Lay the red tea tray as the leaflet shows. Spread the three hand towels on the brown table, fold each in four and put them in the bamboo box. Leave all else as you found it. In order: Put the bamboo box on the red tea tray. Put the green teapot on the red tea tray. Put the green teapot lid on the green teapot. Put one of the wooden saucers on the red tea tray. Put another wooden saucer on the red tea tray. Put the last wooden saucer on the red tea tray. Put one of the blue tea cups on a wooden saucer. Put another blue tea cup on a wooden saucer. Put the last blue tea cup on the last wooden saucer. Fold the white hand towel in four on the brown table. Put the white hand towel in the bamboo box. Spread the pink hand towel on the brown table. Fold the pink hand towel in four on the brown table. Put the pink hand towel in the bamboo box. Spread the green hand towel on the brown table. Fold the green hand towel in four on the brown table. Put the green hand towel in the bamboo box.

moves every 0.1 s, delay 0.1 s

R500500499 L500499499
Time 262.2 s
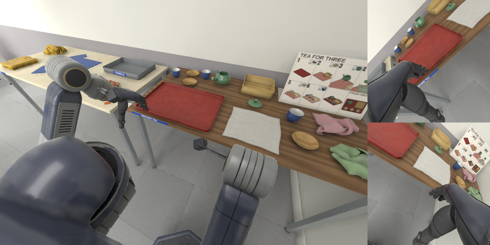C544 R540604304500600500555500583096t515488623i521606624m504606625r487607622l472604602e502611237 L454586348500600499445499417096t515512623i521394624m504394625r487393622l472396602e403595296 E534544

E490497
E465491
E432483
R501499498 L501499498 E402475
E386471
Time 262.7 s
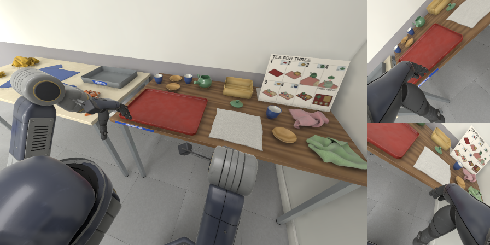C542 R526605309500600500540500592096t515488623i521606624m504606625r487607622l472604602e501611237 L434587338500600499460499408096t515512623i521394624m504394625r487393622l472396602e394596278 E524542

E388472
E409477
E443486
hold
hold
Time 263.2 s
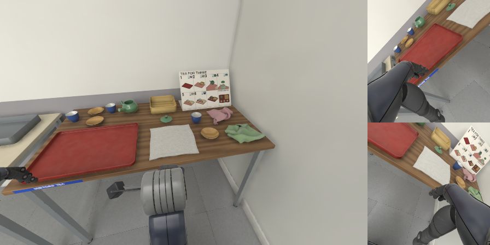C535 R487607311500600500494500600096t515488623i521606624m504606625r487607622l472604602e498614235 L392589294501600499507499400096t515512623i521394624m504394625r487393622l472396602e384598222 E496535

hold
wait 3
E500502
E503518
E508547
E514579
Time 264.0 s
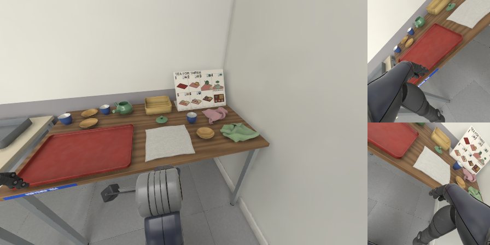C535 R485607310500600500490500600096t515488623i521606624m504606625r487607622l472604602e498614235 L390589290501600499510499401096t515512623i521394624m504394625r487393622l472396602e384598218 E494535

E518599
E518599
E514578
hold
hold
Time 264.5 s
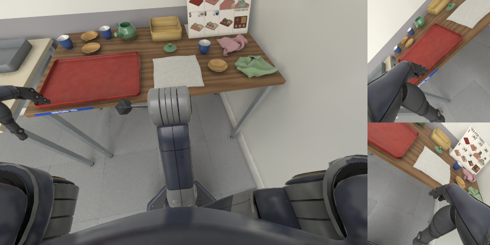C559 R491600317500600500498500600096t515488623i521606624m504606625r487607622l472604602e498606241 L395581304501600499503499400096t515512623i521394624m504394625r487393622l472396602e383590232 E499559

hold
hold
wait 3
R501499499
R501495499e500496500 L501495499e500497499
R501490499e500490500 L501490499e500491499
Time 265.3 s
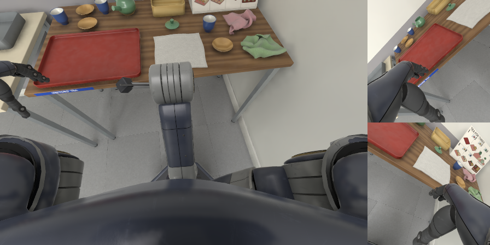C565 R492598319500600500500500600096t515488623i521606624m504606625r487607622l472604602e499604243 L396580308500600499501499400096t515512623i521394624m504394625r487393622l472396602e383589237 E500566

R501485499e501485499 L501484499e501486500
R501480499e500481499 L501480499e501481500
R501476499e498477501 L501475499e499477500
R501474499e496476502 L501473499e497475501
R501476499e497478501 L501476499e498478501
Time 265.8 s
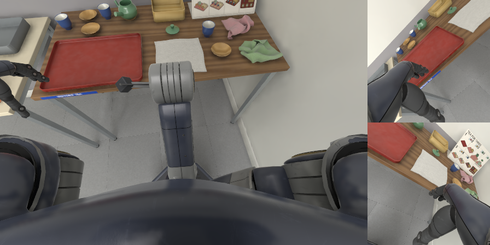C565 R492597319500600500500500600096t515488623i521606624m504606625r487607622l472604602e498604243 L396579308501600499501499400096t515512623i521394624m504394625r487393622l472396602e383588237 E500566

R501478499e499479501 L501479499e500480500
R501479499e500480500 L501479499e501481500
R501481499e501480499 L501480499e501481499
R501481499e501480499 L501479499e501481499
R501479499e500479500 L501478499e500480500
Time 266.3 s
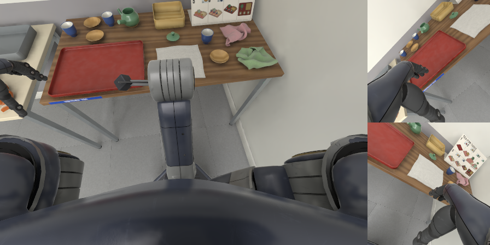C565 R492596319500600500500500600096t515488623i521606624m504606625r487607622l472604602e497602244 L396578308501600499501499400096t515512623i521394624m504394625r487393622l472396602e383586237 E500566

R501478499e499479501 L501478499e500479500
R501479499e500480500 L501480499e500481500
R501480499e500480500 L501479499e501481500
R501480499e500480500 L502479499e501481500
R501480499e500480500 L502479498e501480499
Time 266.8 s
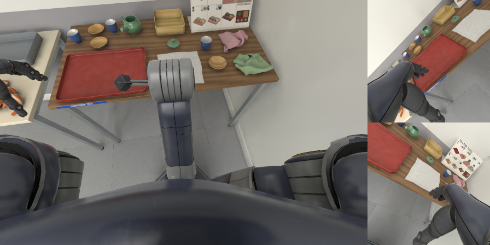C565 R492596319500600500500500600096t515488623i521606624m504606625r487607622l472604602e497602244 L396578308501600499501499400096t515512623i521394624m504394625r487393622l472396602e383586237 E500566

R501479499e500480500 L501479498e500480499
R501479499e500480500 L501479499e500480500
R501479499e500480500 L501479499e501481500
R501480499e501480499 L501480499e501481499
R502482499e502481498 L501481499e502482498
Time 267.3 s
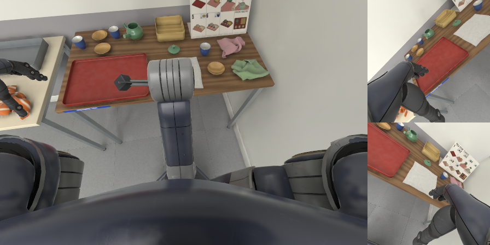C565 R492596319500600500500500600096t515488623i521606624m504606625r487607622l472604602e498603244 L396578308501600499501499400096t515512623i521394624m504394625r487393622l472396602e383587237 E500566

R502485499e504484497 L502485499e503485498
R501490499e503489498 L502490499e503491498
hold
hold
hold
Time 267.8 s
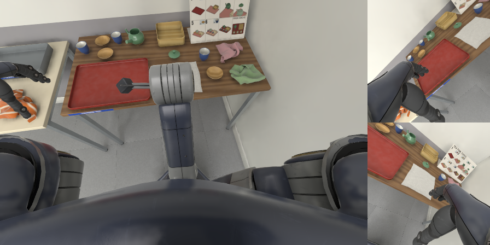C565 R492598319500600500500500600096t515488623i521606624m504606625r487607622l472604602e499605243 L396580308500600499501499400096t515512623i521394624m504394625r487393622l472396602e384589236 E500566

hold
hold
hold
B504502501
B512506503
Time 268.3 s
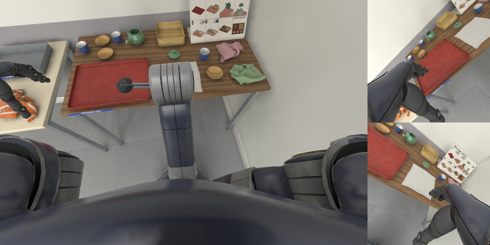C565 R492598319500600500500500600096t515488623i521606624m504606625r487607622l472604602e499605243 L396580308501600499501499400096t515512623i521394624m504394625r487393622l472396602e384589236 E500566

B520510505
B528514506
L499501504 B535517507
B542521509
B548524511
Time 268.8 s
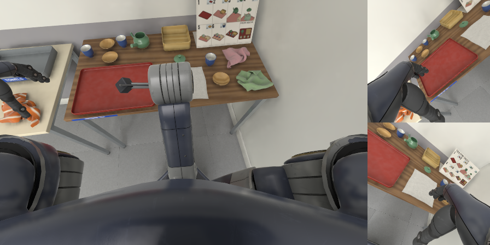C565 R492598319500600500500500600096t515488623i521606624m504606625r487607622l472604602e500605241 L396580308501600499501499400096t515512623i521394624m504394625r487393622l472396602e385589235 E500566

B553526512
B556528513
B559530513
B561531514
B561531514
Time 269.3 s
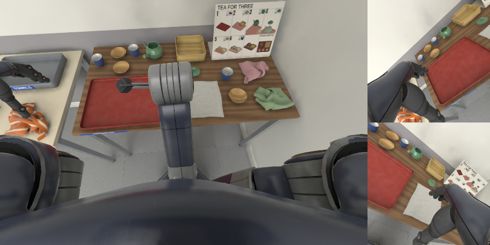C565 R492598319500600500500500600096t515488623i521606624m504606625r487607622l472604602e500604240 L396580308500600499501499400096t515512623i521394624m504394625r487393622l472396602e385589234 E500566

B561530514
B559529513
B556528513
B552527512
B548524511
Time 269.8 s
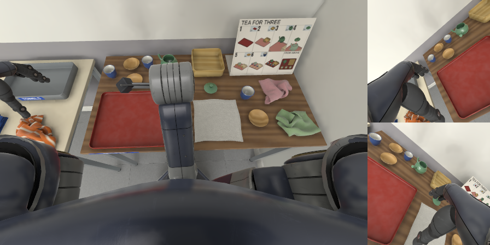C566 R492598319500600500500500600096t515488623i521606624m504606625r487607622l472604602e500604239 L396580308500600499501499400096t515512623i521394624m504394625r487393622l472396602e385589233 E500566

B542521509
B535517508
B528514506
B520510504
B511506502
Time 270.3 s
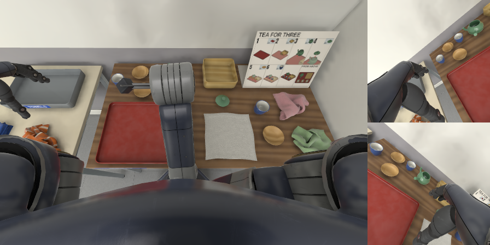C566 R493598318500600499500501600096t515488623i521606624m504606625r487607622l472604602e500604241 L397580307501600499501499400096t515512623i521394624m504394625r487393622l472396602e385589234 E500566

hold
hold
hold
hold
hold
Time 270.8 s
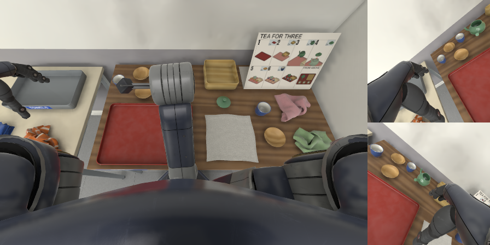C565 R492598319500600500500500600096t515488623i521606624m504606625r487607622l472604602e499605243 L396580308500600500501500400096t515512623i521394624m504394625r487393622l472396602e383589237 E500566

R500500501
hold
hold
hold
E500490
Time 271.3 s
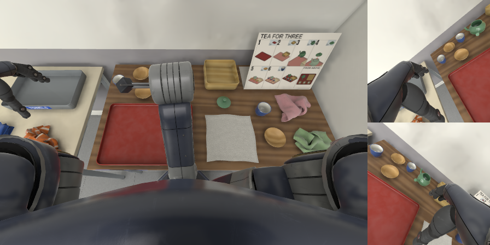C565 R492598319500600500500500600096t515488623i521606624m504606625r487607622l472604602e499604243 L396580308501600499501499400096t515512623i521394624m504394625r487393622l472396602e384589236 E500566

E500471
E500454
E500455
hold
hold
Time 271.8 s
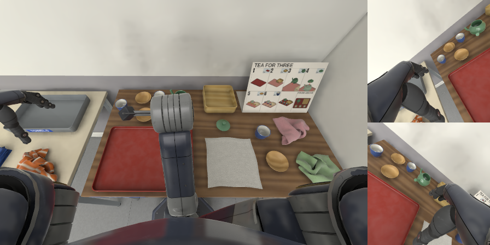C556 R492601316500600500500500600096t515488623i521606624m504606625r487607622l472604602e499607240 L396583305501600499501499400096t515512623i521394624m504394625r487393622l472396602e384591234 E500556

hold
hold
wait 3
R505503503t500501500i500499500m500499500r500499500
R510506508501500500500i500499500m500499500r500498500l500499501
R516510513502500500500t500508502i500496501m500497500
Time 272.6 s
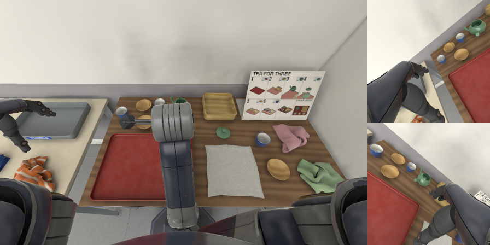C554 R493602316500600500500500600096t515488623i521605624m504606625r487606622l472604602e499608240 L396583305501600499501499400096t515512623i521394624m504394625r487393622l472396602e384592233 E500554

R519513516503500500500t500503501i500497501m500496500r500497500l500497501
R522516519503500500500i500498501l500498501
R524517521504500500500t500501500i500498500m500496500r500497500
R526518523504500500500t500505501i500497501m500499500r500497500l500499501
R526518523504500501500t500503500i500497500m500497500r500497500l500501500
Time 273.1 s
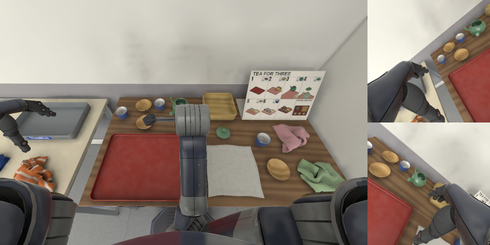C554 R502608325500600504499496600095t515492624i521602625m504602625r488603622l472601604e505614244 L396583305500600499501499400096t515512623i521394624m504394625r487393622l472396602e384592233 E500554

R525518522504500501500t500507501i500497501r500497500l500497502
R525518522504500500500t500516502i500492501m500495500r500496500l500496502e512508506
R525518522503500500500t500500499i500499500m500499500
R525517522503501500500t500508500i500497500m500497500r500496500l500496502
R525517522504501500500t500493498i500503498m500497500l500499500
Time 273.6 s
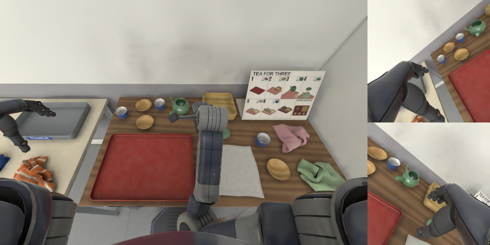C554 R516619339500599510499490599075t515506626i521594627m504597625r488597622l472598606e512619249 L396583305500600499501499400096t515512623i521394624m504394625r487393622l472396602e384592233 E500554

R525518522504500500500t500499499i500499499m500495500r500496500l501498501
R525518522504500500500t500497499i500499499l501498501
R525518522504500500500t500504500i500498500r500496500l500497501
R525518522504500500500t501519500i500491501m500495500
R525518522504500500500t500503500i500495500r500496500l500497501
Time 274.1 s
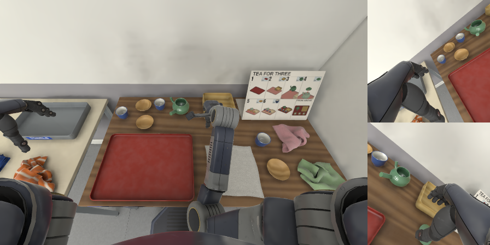C554 R529629352500599517500483599075t515503624i521593625m504592625r488592622l473593608e518623253 L396583305501600499501499400096t515512623i521394624m504394625r487393622l472396602e383592233 E500554

R525517522504500500500i500496500
R525518522504500500500t500502500i500499500m500497500r500496500l500497501e504500513
R525518522504500500500t500511499i500496500m500497500
R525517523504500500500t500502500m500496500r500497500l500496500
R525517523504500500500r500498500
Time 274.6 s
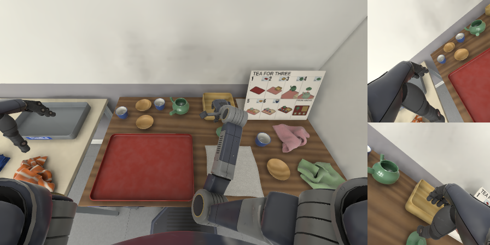C554 R541638364500598522499478598062t515511625i521587626m504587625r488587622l472589609e522623260 L396583304500600499501499400096t515512623i521394624m504394625r487393622l472396602e383592233 E500554

R524517522504500500500t500495500i500498500m500497500r500497500l500497500
R521515519504500500500
R517512515t500501500i500498500m500498500r500498500
R512508510502500500500t500505500
R508505507502500500500t500501500
